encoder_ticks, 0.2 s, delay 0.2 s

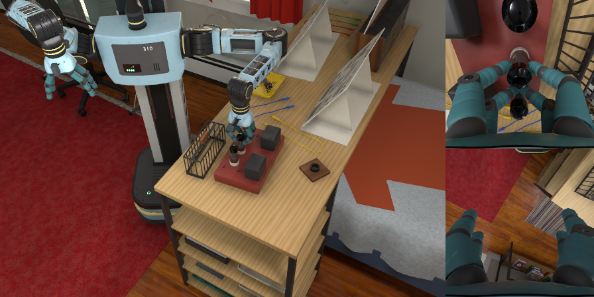R joints 154 22 -129 74 -34 102 127, 457 -138 1197, 0 0 -100, 0 100 0, 112, tips 19 -66 131, 19 66 131, -19 66 131, -19 -66 131. L joints 112 84 -108 117 -87 92 -83, 412 375 902, 1 0 -100, -44 -90 0, 20, tips 18 18 130, 19 -18 130, -19 -5 130, -19 4 130. Torso joints 610. Base. Camera 1462 353 1969, -68 -3 -73, 2 100 -6
3802,2297,586,2889,1659,3208,3497,112,19,-66,131,19,66,131,-19,66,131,-19,-66,131,3320,2999,823,3378,1056,3092,1101,20,18,18,130,19,-18,130,-19,-5,130,-19,4,130,610,0,0,2048

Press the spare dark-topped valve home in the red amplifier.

3794,2285,587,2872,1660,3212,3495,112,19,-66,131,19,66,131,-19,66,131,-19,-66,131,3301,2995,811,3367,1048,3071,1094,5,18,-16,109,19,30,91,-19,38,86,-19,-39,86,608,0,0,2048
